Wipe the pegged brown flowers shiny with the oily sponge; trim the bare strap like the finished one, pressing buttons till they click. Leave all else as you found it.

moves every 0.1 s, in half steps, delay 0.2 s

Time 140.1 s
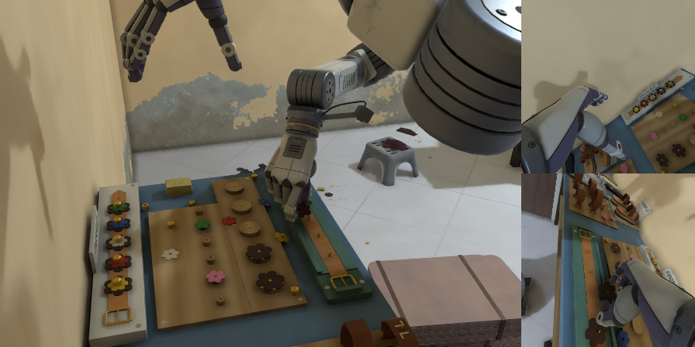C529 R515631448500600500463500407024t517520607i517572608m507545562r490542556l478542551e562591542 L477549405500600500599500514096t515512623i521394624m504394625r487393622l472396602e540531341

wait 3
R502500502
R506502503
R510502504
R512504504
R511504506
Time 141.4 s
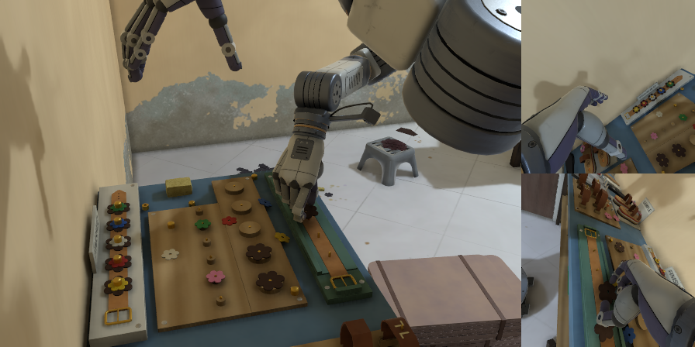C529 R519633450500600500463500407024t517520607i517572608m507545562r490542556l478542551e565590544 L477549405500600500599500514096t515512623i521394624m504394625r487393622l472396602e540531341

R504510503
R502508500
R500506500
R500506500
R500508500
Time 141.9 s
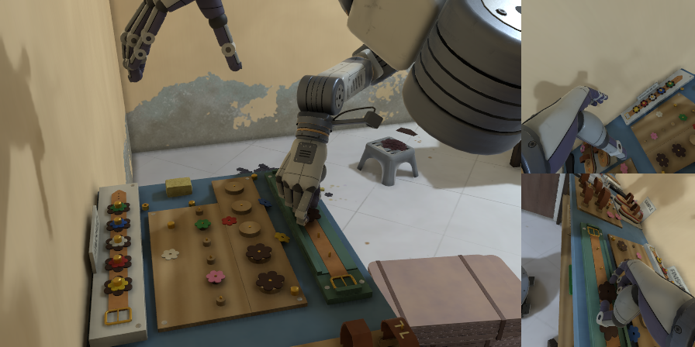C529 R520635450500600500463500407024t517520607i517572608m507545562r490542556l478542551e566590545 L477549405500600500599500514096t515512623i521394624m504394625r487393622l472396602e540531341

R500510500
R500510500
R500508500
R500506500
hold
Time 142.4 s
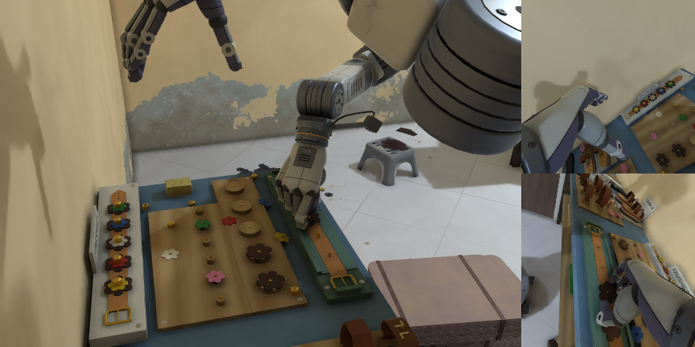C529 R520637450500600500463500407024t517520607i517572608m507545562r490542556l478542551e567591544 L477549405500600500599500514096t515512623i521394624m504394625r487393622l472396602e540531341

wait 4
R502502500
hold
R500500500
hold
hold
hold
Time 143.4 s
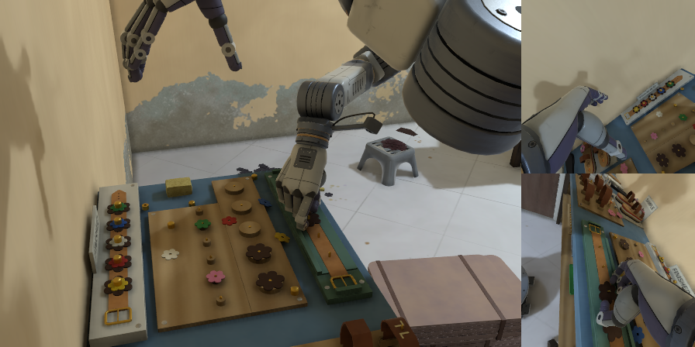C529 R520637450500600500463500407024t517520607i517572608m507545562r490542556l478542551e567591544 L477549405500600500599500514096t515512623i521394624m504394625r487393622l472396602e540531341

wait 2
Ri501495499r500501500
Rt500502499i500498499
Rt500499500i500501500r500499500
Rt499497500i499503500r500499500
Rt499495501i500504500
Rt500497500
Rt500498500
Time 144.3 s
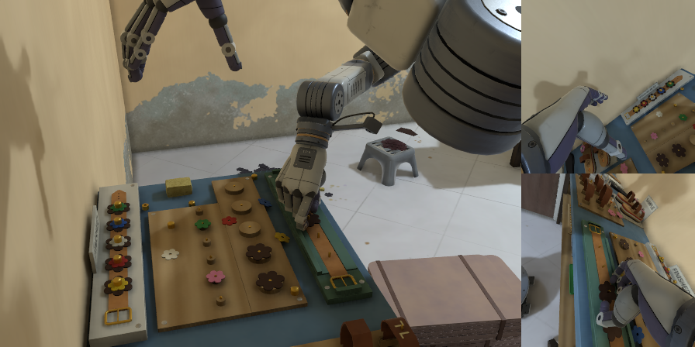C529 R520637450500600500463500407026t516519607i516574608m507545562r490542556l478542551e567591544 L477549405500600500599500514096t515512623i521394624m504394625r487393622l472396602e540531341

Rt499500500
Rt500499500i499501500
R500494500
R500488500
R495478493t500501500m500499503r500499502l500499502
R487472484t500501500m500498507r500499503l500499503
R471474467m500499508r500499507l501498506
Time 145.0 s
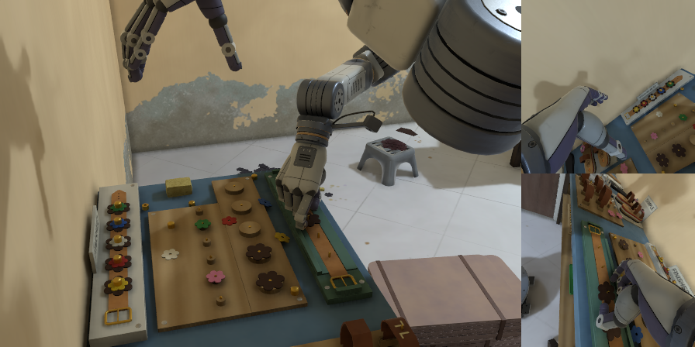C529 R520636450500600500463500407031t516516607i516577608m507545562r490542556l478542551e566591544 L477549405500600500599500514096t515512623i521394624m504394625r487393622l472396602e540531341

R455484452m500499507l501499503
R443492438m500500505r500500505l500499502
R436496431r500500503l500500502
R438496433m500500502
R447496441r500500502
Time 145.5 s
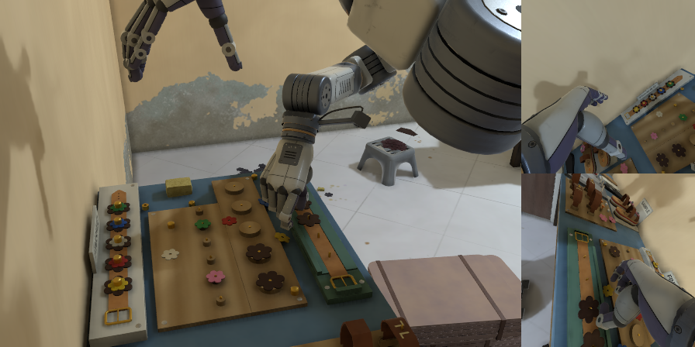C529 R510631439500600500463500407029t516517607i516577608m507543572r490540564l478540556e555595531 L477549405500600500599500514096t515512623i521394624m504394625r487393622l472396602e540531341

R459498453l500500502
R467502464
R479506478
R488508488l501499501
R495506495
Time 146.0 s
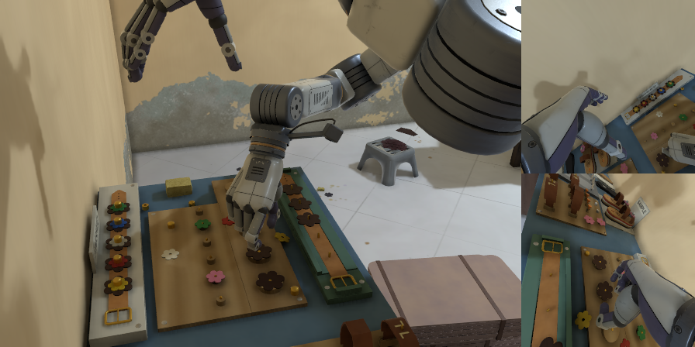C529 R498631427500600500463500407029t516517607i516577608m507543574r490540566l478540559e547596518 L477549405500600500599500514096t515512623i521394624m504394625r487393622l472396602e540531341

R498504498
hold
R500502500
hold
hold
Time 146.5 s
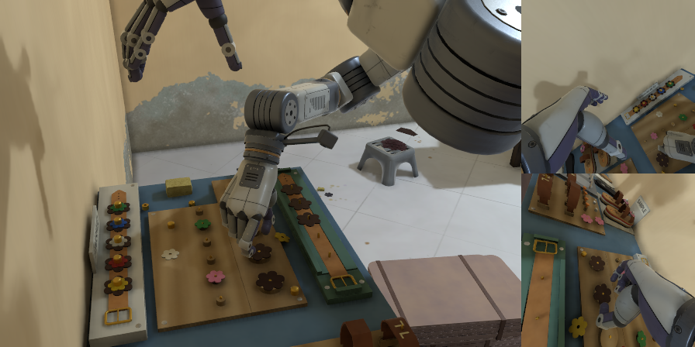C529 R497632425500600500463500407029t516517607i516577608m507543574r490540566l479539559e546596517 L477549405500600500599500514096t515512623i521394624m504394625r487393622l472396602e540531341

R500508500
R500514500
R500518500
R500516500
R500514500
R500510500
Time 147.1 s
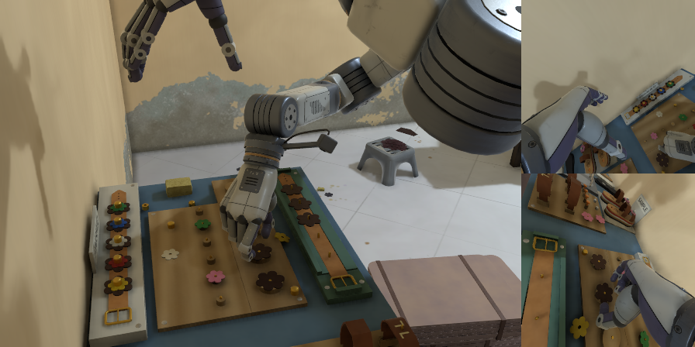C529 R497635425500600500463500407029t516517607i516577608m507543574r490540566l479539559e547597517 L477549405500600500599500514096t515512623i521394624m504394625r487393622l472396602e540531341

R500506500
hold
hold
hold
hold
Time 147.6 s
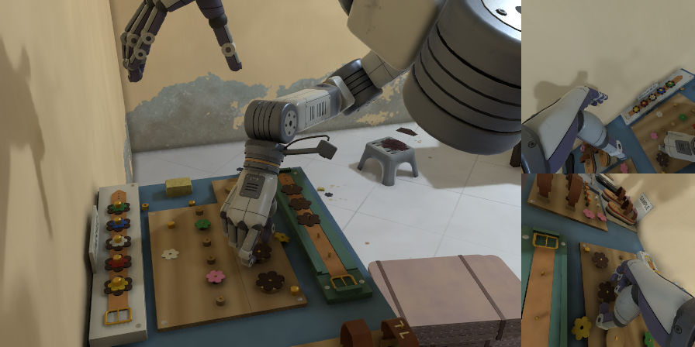C529 R497637425500600500463500407029t516517607i516577608m507543574r490540566l479539559e548597517 L477549405500600500599500514096t515512623i521394624m504394625r487393622l472396602e540531341

hold
hold
R500498500
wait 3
Rt501506499i501495500
hold
Ri501495500
Rt499498500
Rt499501500i500497499r500500499
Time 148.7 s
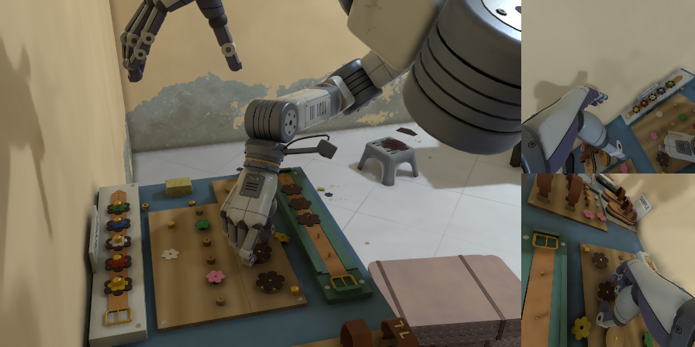C529 R497637426500600500463500407024t517520607i517574608m507543574r490540566l479539559e548597517 L477549405500600500599500514096t515512623i521394624m504394625r487393622l472396602e540531341

Rt500503499i501495498m500500497r500500497l500500498
Rt500505499i500496498l501500497
Rt501506499m500500497r500500497
Rt501505499m500500497r500500497l501501497
Ri501495499m500500497r500500497
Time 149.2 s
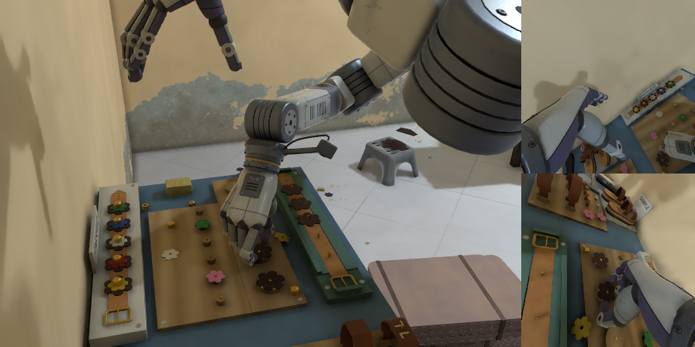C529 R497637425500600500463500407024t516519607i517573608m507543572r490540564l479539558e548597517 L477549405500600500599500514096t515512623i521394624m504394625r487393622l472396602e540531341

Rm500500497r500500497l500500498
Rm500500497r500500497l500500498
R500494500
R502488500m500500497r500501497l500501498
R506478503
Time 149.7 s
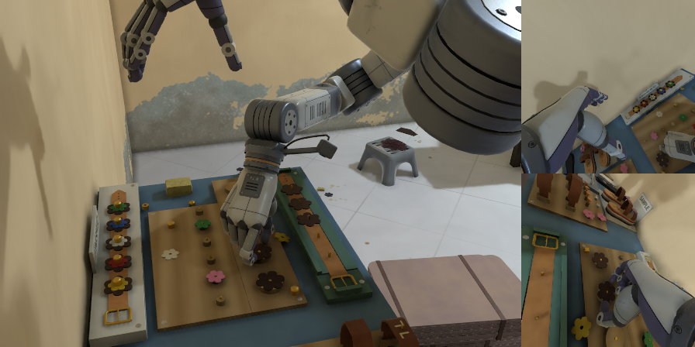C529 R497637425500600500463500407024t516519607i517573608m507543567r490540560l479540554e548597517 L477549405500600500599500514096t515512623i521394624m504394625r487393622l472396602e540531341

R513474506
R532476513m500501498r500501499l500501499
R553484523
R568490530
R572494532m500501499r499501499l500501499
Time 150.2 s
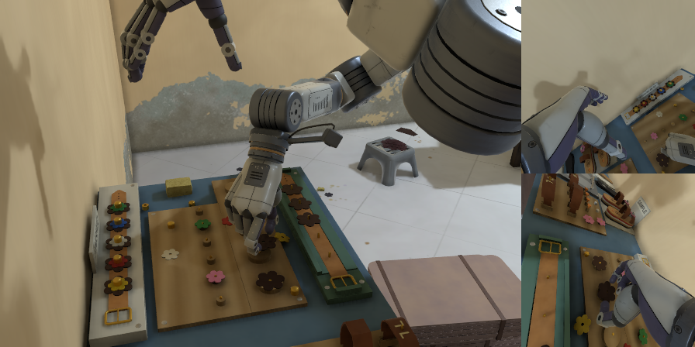C529 R501631427500600500463500407024t516519607i517573608m507544564r490541557l478541552e549597522 L477549405500600500599500514096t515512623i521394624m504394625r487393622l472396602e540531341

R562498527
R547500520
R530502513
R517504507
R510506504
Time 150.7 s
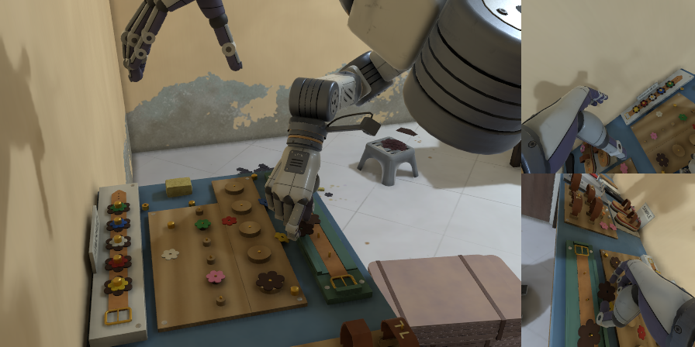C529 R517630434500600500463500407025t516519607i517573608m507545562r490542556l478542551e557597531 L477549405500600500599500514096t515512623i521394624m504394625r487393622l472396602e540531341

hold
hold
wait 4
R502502500
R506502503
R509504506
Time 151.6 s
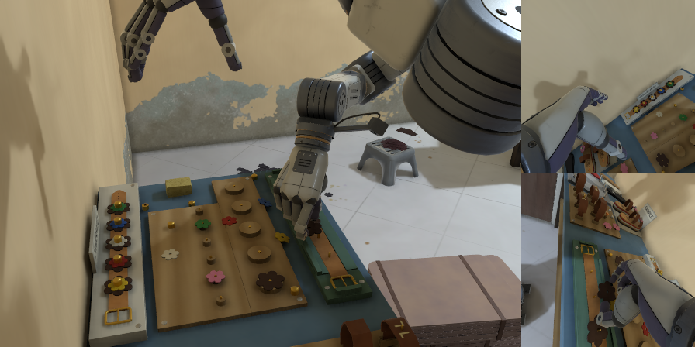C529 R518631434500600500463500407025t516519607i517573608m507545562r490542556l478542551e558597531 L477549405500600500599500514096t515512623i521394624m504394625r487393622l472396602e540531341

R511504506
R512504504
R510506504
R510506504
R508508503
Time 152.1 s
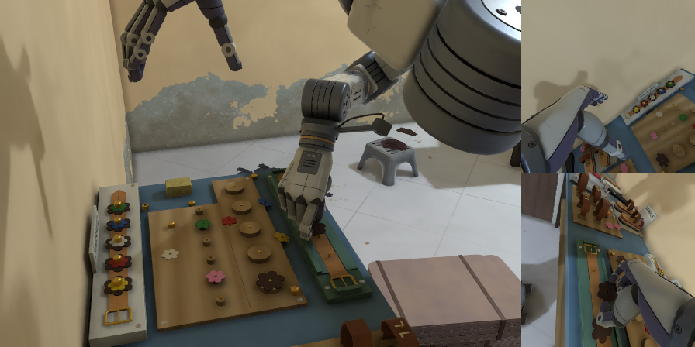C529 R520632435500600500463500407025t516519607i517573608m507545562r490542556l478542551e559597533 L477549405500600500599500514096t515512623i521394624m504394625r487393622l472396602e540531341

R506508503
R506510503
R504510501
R502508500
R498506500
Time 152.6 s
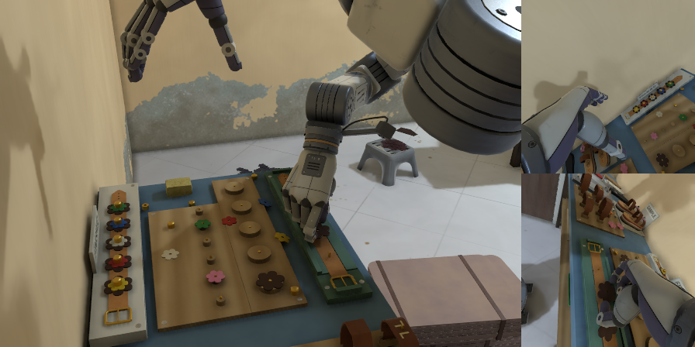C529 R522634436500600500463500407025t516519607i517573608m507545562r490542556l478542551e561597534 L477549405500600500599500514096t515512623i521394624m504394625r487393622l472396602e540531341

R498506500
R500508500
R502510500t501506498i500495498r500501500
R500510500
R500508500
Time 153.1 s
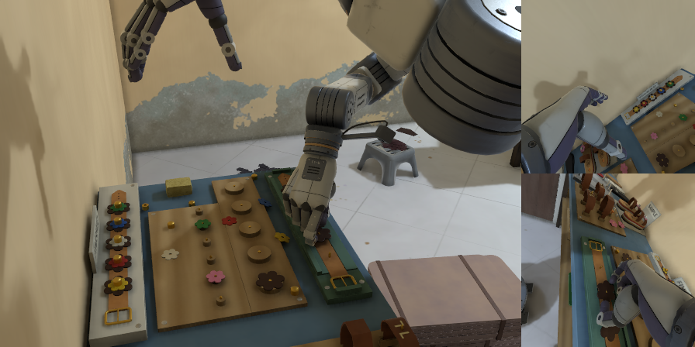C529 R522636436500600500463500407024t516520607i517572608m507545562r490542556l478542551e562598534 L477549405500600500599500514096t515512623i521394624m504394625r487393622l472396602e540531341

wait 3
Rt501503499i500496499
Rt500501500i500499500
R500500498t500498500i500502500
Rt498496500i499504500
hold
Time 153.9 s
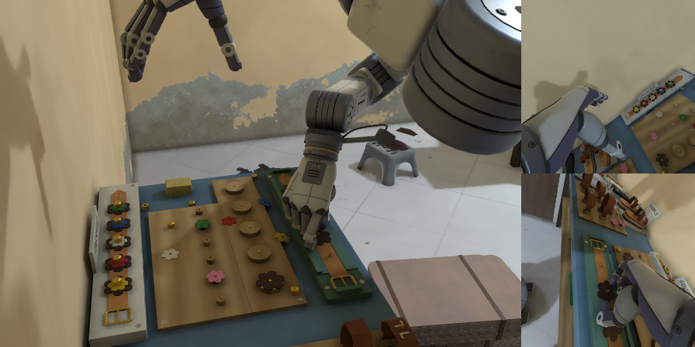C529 R522637436500600500463500407024t517520607i516573608m507545562r490543556l478542551e562598534 L477549405500600500599500514096t515512623i521394624m504394625r487393622l472396602e540531341

Rt500498500m500499504r500498503l501498502
Ri500502500m500499505l501498503
Rm500499505r500498503
R500498500r500500502
R500490500l500500501
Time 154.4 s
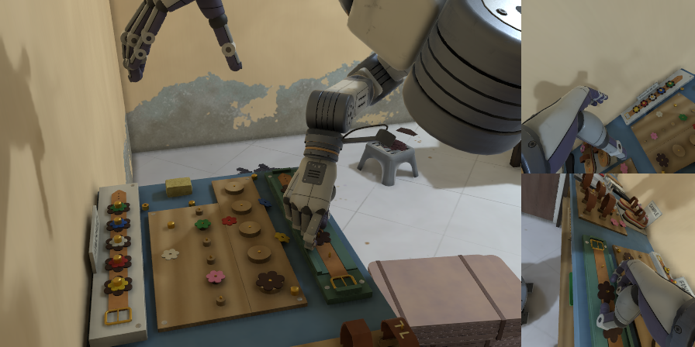C529 R522637436500600500463500407029t516517607i516576608m507544565r490541558l479541553e562598534 L477549405500600500599500514096t515512623i521394624m504394625r487393622l472396602e540531341

R497482495l500500501
R488474486m500500501r500500502l500500502
R477472468m500500504r500499503
R464480449m500500505l500500503
R454490434r500499503l500500502
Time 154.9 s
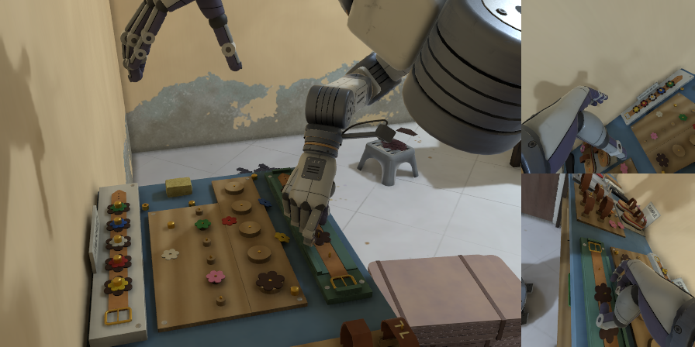C529 R521633434500600500463500407029t516517607i516577608m507544568r490541561l478540555e559598531 L477549405500600500599500514096t515512623i521394624m504394625r487393622l472396602e540531341

R446496422m500500503r500500502
R444496420r500500502l501500501
R447496426r500500502l501500501
R458498438
R467500454l500499501
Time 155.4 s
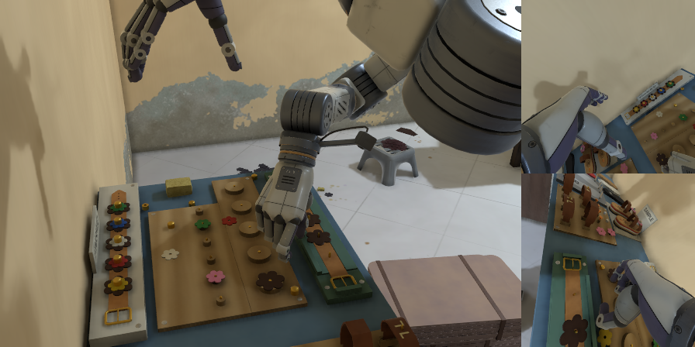C529 R508631417500600500463500407029t516517607i516577608m507544574r490540565l478540558e547600511 L477549405500600500599500514096t515512623i521394624m504394625r487393622l472396602e540531341

R477504468
R487506482
R493508491l500500501
R497506495
hold
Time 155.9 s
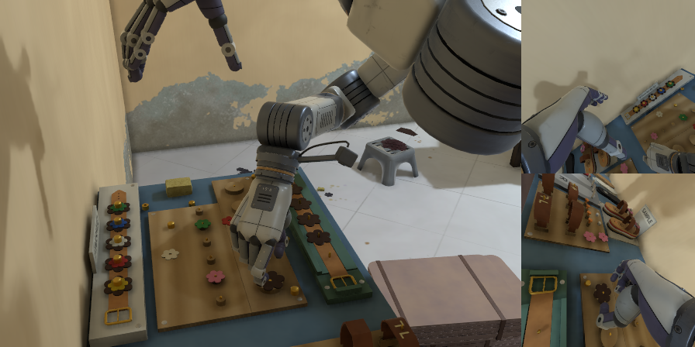C529 R502632407500600500463500407029t516517607i516577608m507544574r490540566l478539559e544599503 L477549405500600500599500514096t515512623i521394624m504394625r487393622l472396602e540531341

R500502500
hold
hold
R500508502
R500516502
R500520502
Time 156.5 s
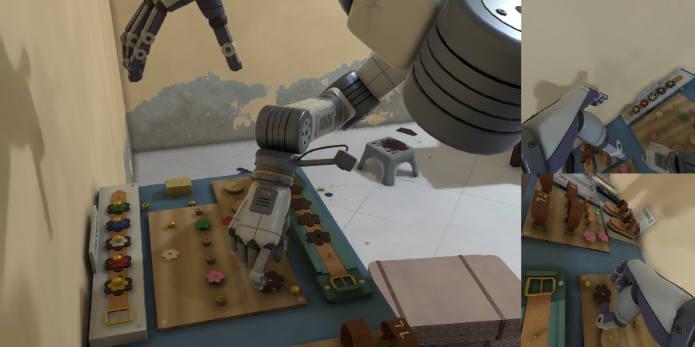C529 R501632407500600500463500407029t516517607i516577608m507544574r490540566l478539560e544599503 L477549405500600500599500514096t515512623i521394624m504394625r487393622l472396602e540531341

R500516500
R502512500
R502510500
R500506500
hold
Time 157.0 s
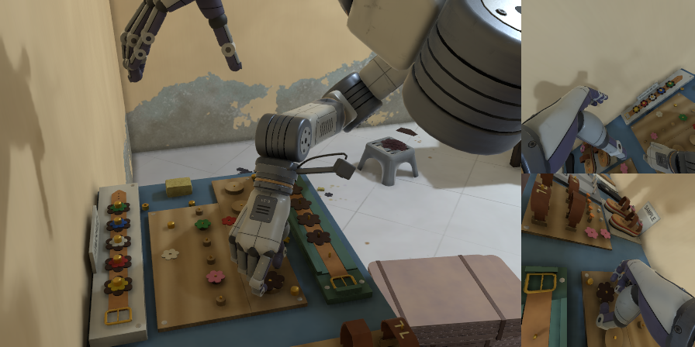C529 R501636407500600500463500407029t516517607i516577608m507544574r490540566l478539560e545600503 L477549405500600500599500514096t515512623i521394624m504394625r487393622l472396602e540531341

hold
R500500500
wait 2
Rt501505500i501495500
hold
Ri500495500
Rt500499500i500499500
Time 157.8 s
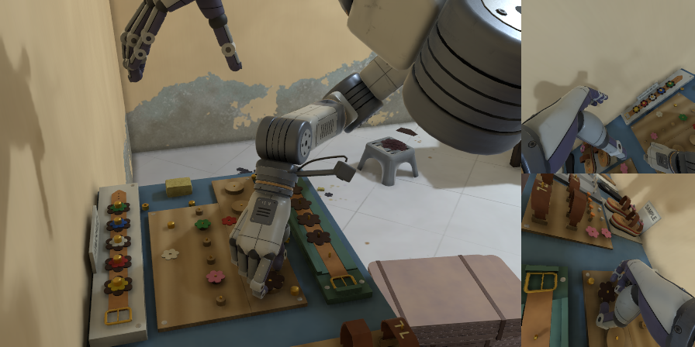C529 R502637407500600500463500407026t516519607i517575608m507544574r490540566l478539560e545601503 L477549405500600500599500514096t515512623i521394624m504394625r487393622l472396602e540531341

R500502500t499501499i500497499m500500499r500500499l501500499
Rt500504498i501495498m500500497r500500497l501500497
Rt500503499i501496499
R500500500498500500500t500504499i500495499m500500497r500500497
Rm500500497r500500497l501500498
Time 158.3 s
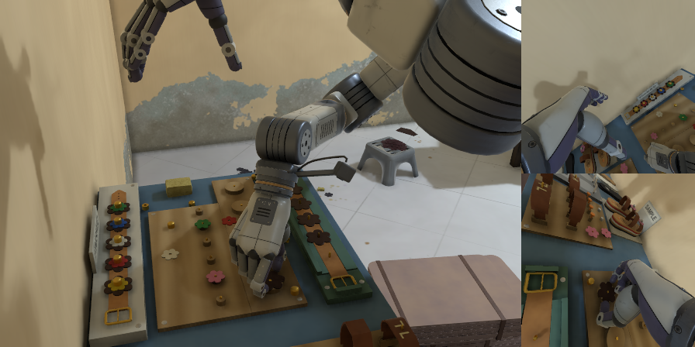C529 R501637407500600500463500407024t516519606i517574608m507544572r490540564l479539558e545601503 L477549405500600500599500514096t515512623i521394624m504394625r487393622l472396602e540531341

Rm500500497l501500498
Ri501495498m500500497r500500497l501501498
Rm500500497r500500497l500500498
R500496500
R500490500m500500497r500501497l500500498
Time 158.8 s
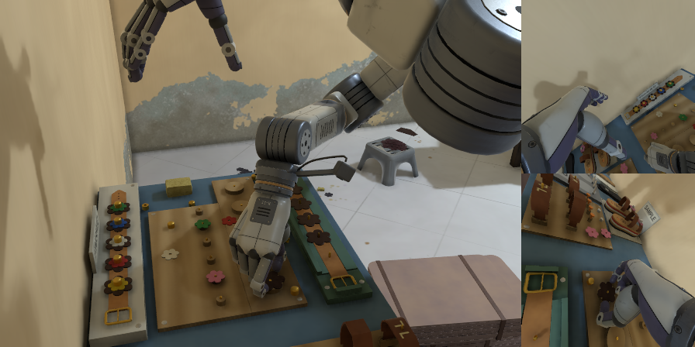C529 R501637407500600499463499407024t516519607i516574608m507544567r490540560l479540554e545601503 L477549405500600500599500514096t515512623i521394624m504394625r487393622l472396602e540531341

R502482502
R505478505
R518478511m500501498r499501499l500501499
R533480522502500500500
R549486533
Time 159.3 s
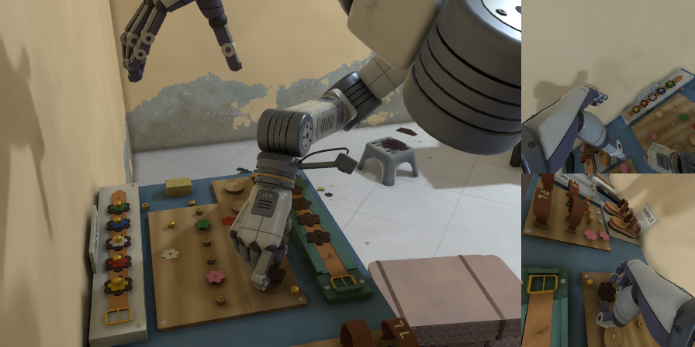C529 R503633408500600499463499407025t516519607i517574608m507544564r490541557l479540552e545600504 L477549405500600500599500514096t515512623i521394624m504394625r487393622l472396602e540531341

R558490540r500501499l500501499
R558496540
R551496537
R542500529t501505499r500502499
R531502521
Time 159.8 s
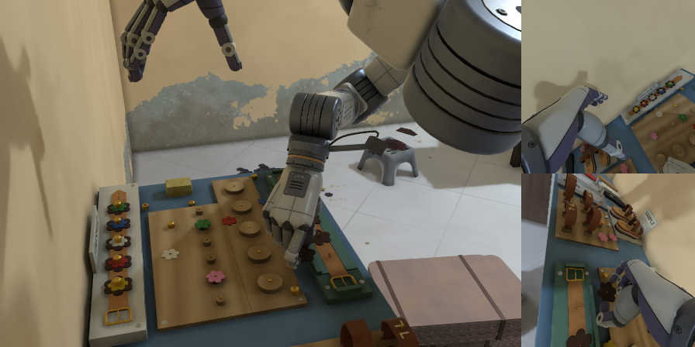C529 R516630417499600500463500407025t516519607i517574608m507545563r490542556l478542551e551601515 L477549405500600500599500514096t515512623i521394624m504394625r487393622l472396602e540531341

R520504513
R513504508
hold
R502502500
R500502500
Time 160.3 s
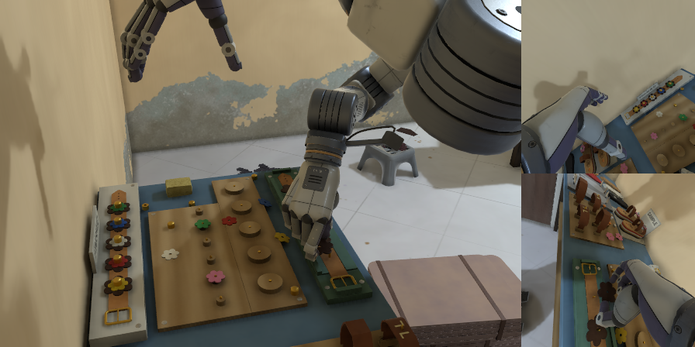C529 R521631421500600500463500407025t517519607i517573607m507545563r490543556l478542551e554602519 L477549405500600500599500514096t515512623i521394624m504394625r487393622l472396602e540531341

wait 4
R502500500
R506502501
R510504504
R512504504
R512504504
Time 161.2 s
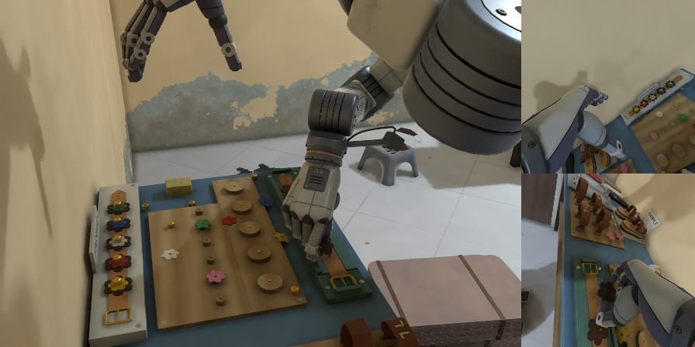C529 R522632421500600500463500407025t517519607i517573607m507545563r490543556l478542551e555602520 L477549405500600500599500514096t515512623i521394624m504394625r487393622l472396602e540531341

R512506504
R509506506
R510506504
R508508503
R506510501
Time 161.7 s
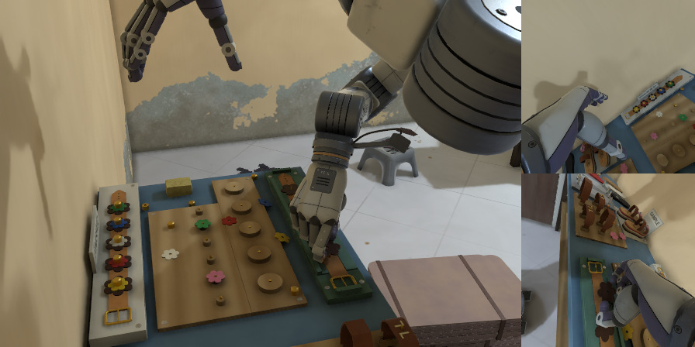C529 R525633422500600500463500407025t517519607i517573607m507545563r490543556l478542551e557603521 L477549405500600500599500514096t515512623i521394624m504394625r487393622l472396602e540531341

R502510500
R500508500
R500506500
R500508500
R500510500
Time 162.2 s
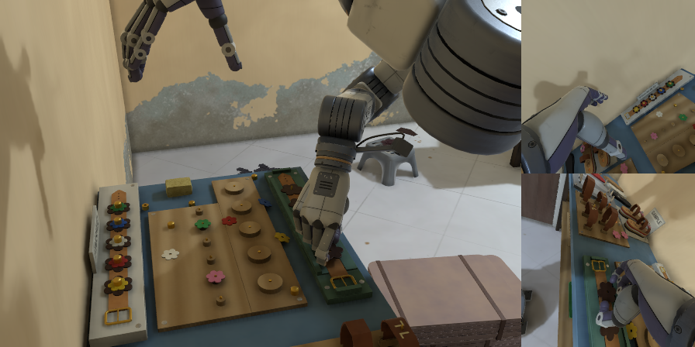C529 R526635422500600500463500407025t517519607i517573607m507545563r490543556l478542551e558603522 L477549405500600500599500514096t515512623i521394624m504394625r487393622l472396602e540531341

R500510500
R498508500
R498506500
hold
hold
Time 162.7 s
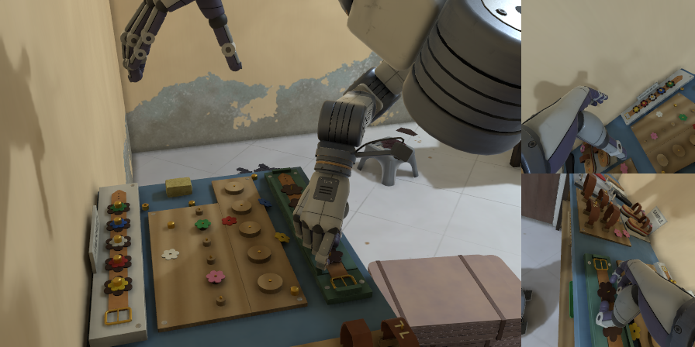C529 R526637422500600500463500407025t517519607i517573607m507545563r490543556l478542551e559604522 L477549405500600500599500514096t515512623i521394624m504394625r487393622l472396602e540531341

Rt499504498i500496499
Rt500502500i500498500
Rt500499500i500501500
Rt499497501i500503500
hold
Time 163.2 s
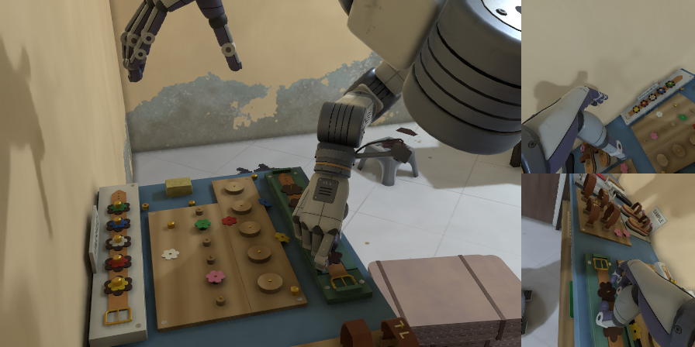C529 R526637422500600500463500407025t517519607i516573608m507545563r490543556l478542551e559604522 L477549405500600500599500514096t515512623i521394624m504394625r487393622l472396602e540531341

Rt499499500m500500501r500499501l500500501
Ri500502500
R500494502
R500486502t501500500
R495476505499494506500m500499503r500499502l501499502
R490472511498484510500t500499500m500499505l501498503
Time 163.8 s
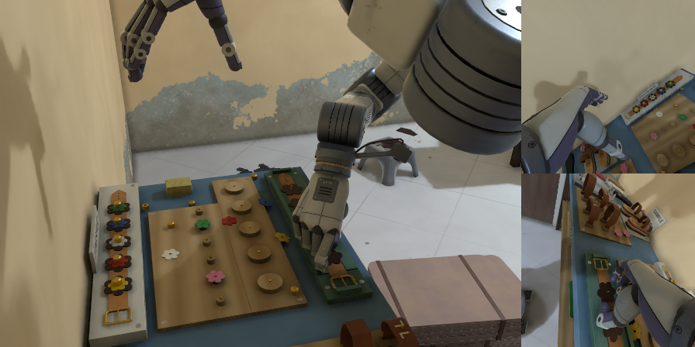C529 R526636423500600500463500407029t516517607i516577607m507545564r490542557l478542552e559603522 L477549405500600500599500514096t515512623i521394624m504394625r487393622l472396602e540531341

R476476522497472516500m500500506r500499506l501497504
R464486535496464522500m500500506r500500504l501498503
R452496547500458526500m500500505r500499503l501498503
R447500550501454531500r500500502l500500502
R449502548501456529500m500500502r500500502l500500502
